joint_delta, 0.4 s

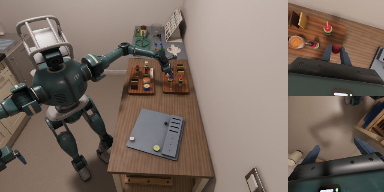R joints 144 87 -122 115 102 -109 29, 333 -417 233, 0 0 -100, 0 100 0, 110. L joints 102 107 -95 93 -108 70 31, 339 698 152, 37 35 -86, 69 -72 0, 27. Torso joints 393. Base. Camera 976 -233 1011, -51 50 -70, 70 72 0

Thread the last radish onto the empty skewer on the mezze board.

R499501499501499501500500 L506501424498486433523498 T501 B500500500
